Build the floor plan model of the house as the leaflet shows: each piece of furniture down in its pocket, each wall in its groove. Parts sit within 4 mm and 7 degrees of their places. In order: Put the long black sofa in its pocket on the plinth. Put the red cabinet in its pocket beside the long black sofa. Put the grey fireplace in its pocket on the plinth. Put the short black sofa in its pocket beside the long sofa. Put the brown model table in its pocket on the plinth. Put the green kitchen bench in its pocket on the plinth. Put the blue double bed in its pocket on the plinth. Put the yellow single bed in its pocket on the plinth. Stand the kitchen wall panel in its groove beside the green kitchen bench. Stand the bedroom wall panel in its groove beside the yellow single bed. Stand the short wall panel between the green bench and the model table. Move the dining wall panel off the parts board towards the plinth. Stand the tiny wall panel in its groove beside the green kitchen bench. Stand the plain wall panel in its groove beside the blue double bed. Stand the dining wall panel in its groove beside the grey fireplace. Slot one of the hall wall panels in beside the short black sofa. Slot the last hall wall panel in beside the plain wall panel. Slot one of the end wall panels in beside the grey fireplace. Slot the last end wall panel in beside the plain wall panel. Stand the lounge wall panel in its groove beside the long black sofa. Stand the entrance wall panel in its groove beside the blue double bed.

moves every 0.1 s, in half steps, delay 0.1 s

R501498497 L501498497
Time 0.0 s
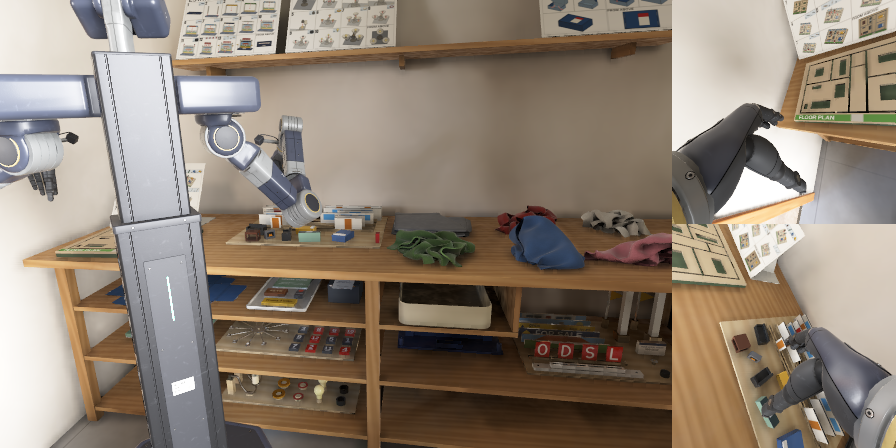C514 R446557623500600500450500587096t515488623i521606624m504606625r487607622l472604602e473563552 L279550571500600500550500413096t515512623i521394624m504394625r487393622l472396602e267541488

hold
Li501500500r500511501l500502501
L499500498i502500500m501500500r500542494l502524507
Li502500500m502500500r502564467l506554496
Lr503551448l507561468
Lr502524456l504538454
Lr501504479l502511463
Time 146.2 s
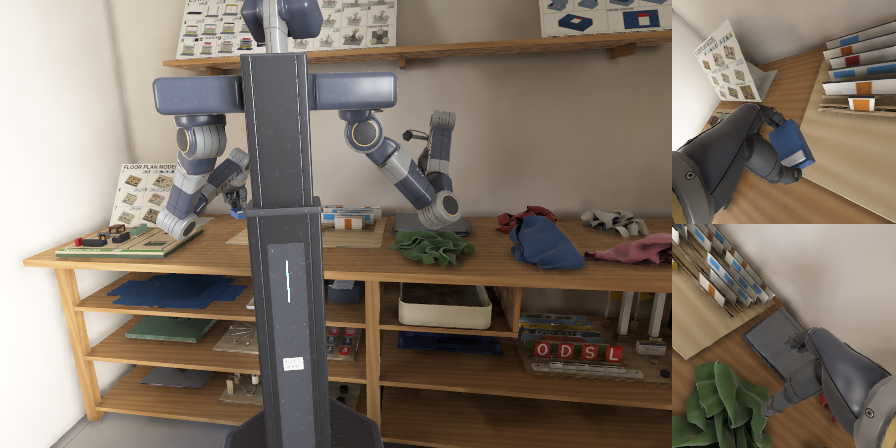C514 R575557610500600500492500600096t515488623i521606624m504606625r487607622l472604602e569563534 L402582637503600508560504420072t515496625i524409626m506409625r490458556l478458551e378570554

L394498479503466501500e489508467
L393498477503466501500e492506468
L394498475503466501500e491504471
L395498472503466501500e491502475
L396500471503466501500e491500478
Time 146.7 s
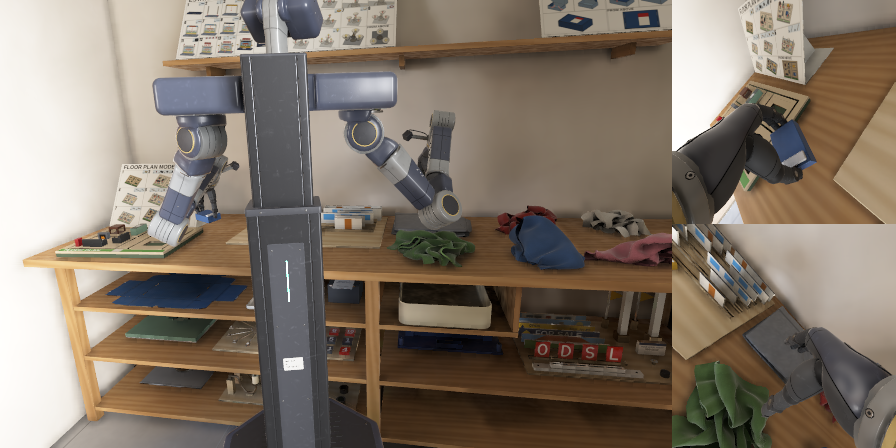C514 R575557610500600500492500600096t515488623i521606624m504606625r487607622l472604602e570563534 L375582632500599510581506441072t515496625i524409626m506409625r490457556l478458551e376572546

L397500468503466501500e490498481
L398498466501466502500e490496485
L398498466501470502500e488494486
L401500467503474501500e487494484
L406506468503474501500e488496486
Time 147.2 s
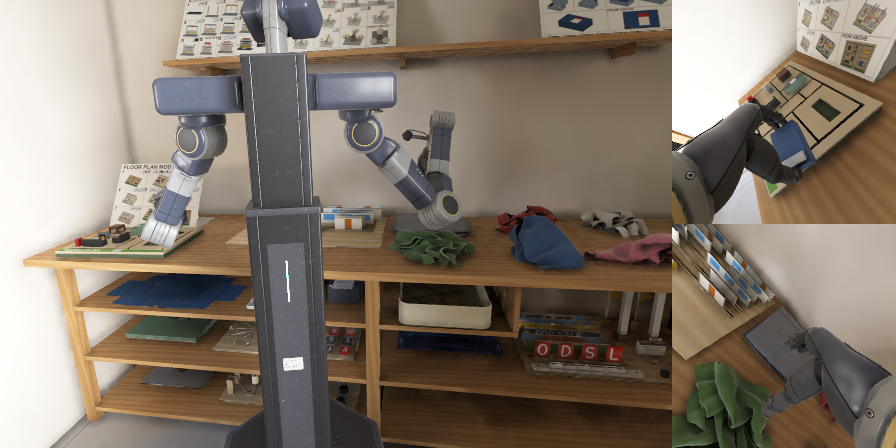C514 R575557610500600500492500600096t515488623i521606624m504606625r487607622l472604602e570563534 L346582624496599511595507469072t515496625i524409626m506409625r490457556l478458551e373572541

L419512471501474502500e491496491
L451514481501480502500
L479510491501486502500
L495506496501492502500
Lt500478499i499511500
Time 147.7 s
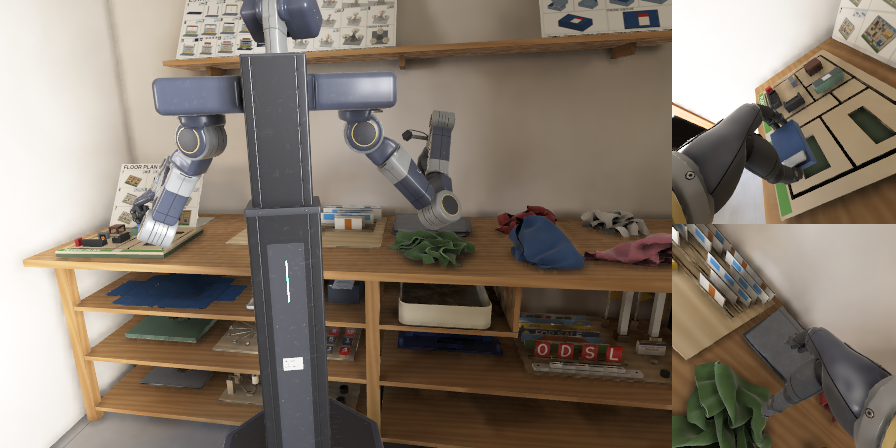C514 R575557610500600500492500600096t515488623i521606624m504606625r487607622l472604602e570563534 L331586619494599512599508487072t515496625i524409626m506409625r490457556l478458551e372571539

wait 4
L502500499
hold
hold
hold
L497498511499500503500
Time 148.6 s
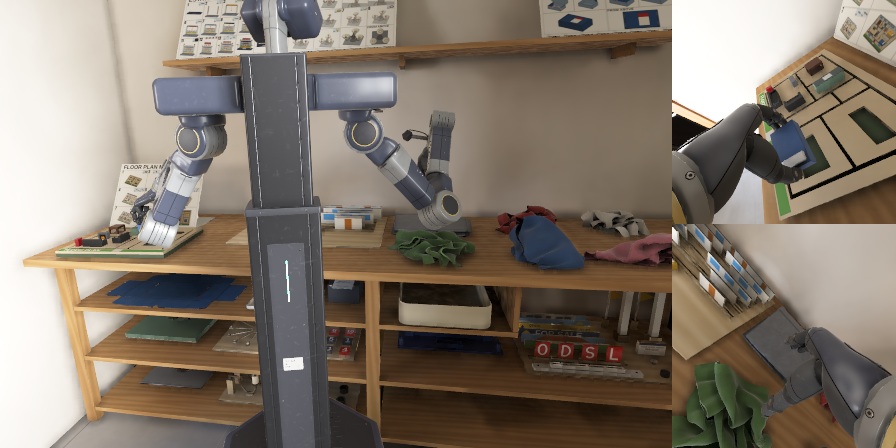C514 R575557610500600500492500600096t515488623i521606624m504606625r487607622l472604602e570563534 L331586619493599512599508487072t515496625i524409626m506409625r490457556l478458551e372571539

L494500519500500504500
L496502514500500504500
L497506504
L500512500
L501520497
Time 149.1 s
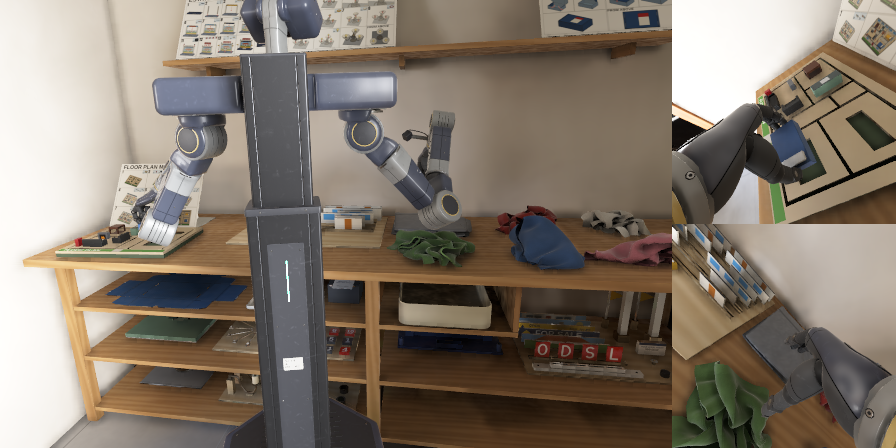C514 R575557610500600500492500600096t515488623i521606624m504606625r487607622l472604602e570563534 L330587622490599511599511487072t515496625i524409626m506409625r490457556l478458551e371570541

L501532497
L501546497
L499544498
L499536498
L499522498e502502492
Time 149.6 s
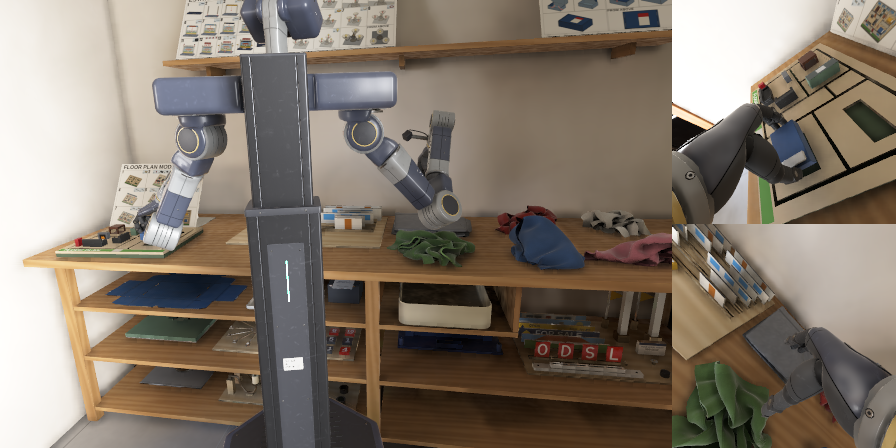C514 R575557610500600500492500600096t515488623i521606624m504606625r487607622l472604602e570563534 L331597622491599511599511487072t515496625i524409626m506409625r490457556l478458551e376573538

L501514497t499478498m501512499
hold
L503502496
L506500490
L507498487499500498500
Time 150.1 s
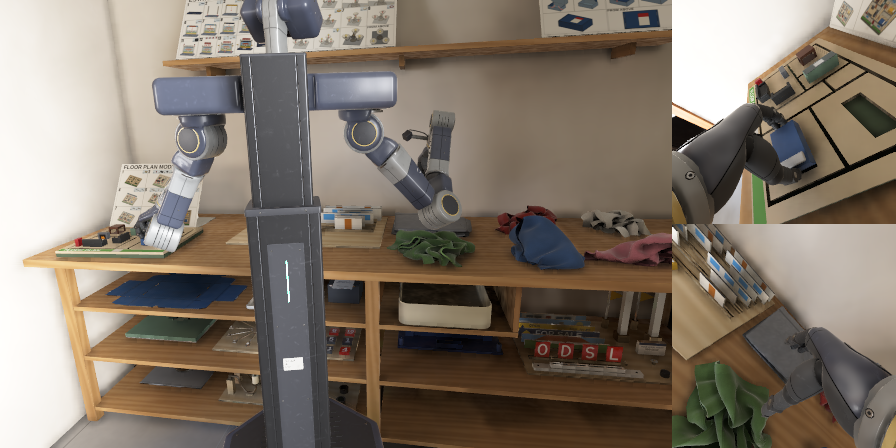C514 R575557610500600500492500600096t515488623i521606624m504606625r487607622l472604602e570563534 L331601622490599511599511487072t513497624i524409626m507409625r490457556l478458551e376574537

L505502493493500495500t501478499i498511500
L500506500487502493500
L496510505485502492500
L496510505485500492500
L495508503
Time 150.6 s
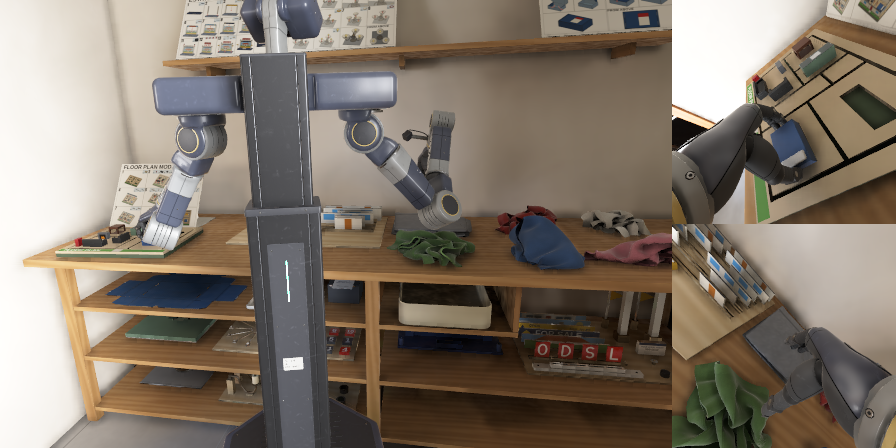C514 R575557610500600500492500600096t515488623i521606624m504606625r487607622l472604602e569563534 L332602621495600504599506486072t516496624i524409625m507409625r490457556l478458551e374572540

L496508502
hold
L497506499
hold
hold
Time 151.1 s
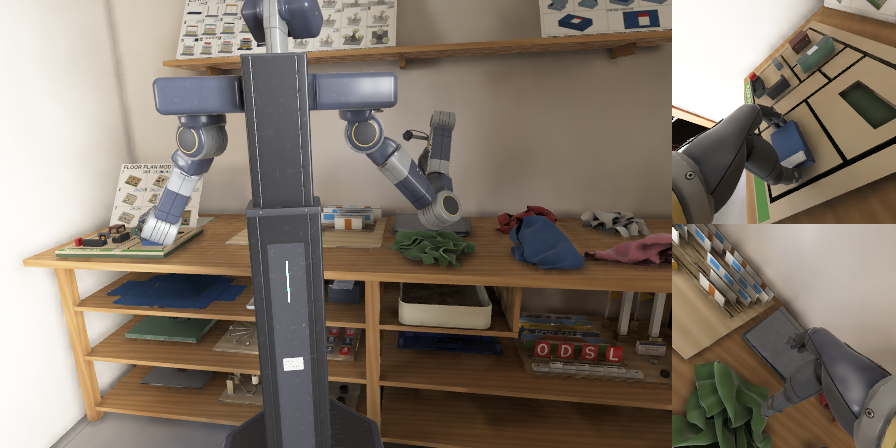C514 R575557609500600500492500600096t515488623i521606624m504606625r487607622l472604602e569563534 L331603622497600500599503486072t515497624i524409625m507409625r490457556l478458551e373571542

L499500498500500500500
hold
hold
hold
hold
L499498498500500500500
